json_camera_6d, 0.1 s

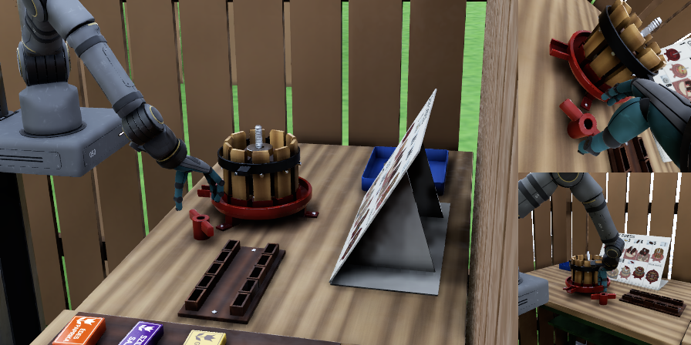R -126 58 1555, 4 93 35, 87 -21 45, 71, tips 13 -2 104, 20 81 105, 6 81 105. Base. Camera 670, -4 -94 -35
{"arm": {"position": [-0.126, 0.058, 1.555], "rotation": [-0.499, -0.286, 0.818, 0.865, -0.213, 0.454], "gripper": 0.071, "thumb": [0.013, -0.002, 0.104], "index": [0.020, 0.081, 0.105], "middle": [0.006, 0.081, 0.105]}, "base": [0.000, 0.000, 0.000]}

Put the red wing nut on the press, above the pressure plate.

{"arm": {"position": [-0.121, 0.074, 1.557], "rotation": [-0.437, -0.296, 0.849, 0.899, -0.181, 0.400], "gripper": 0.071, "thumb": [0.013, -0.002, 0.104], "index": [0.020, 0.081, 0.105], "middle": [0.005, 0.081, 0.105]}, "base": [0.000, 0.000, 0.000]}
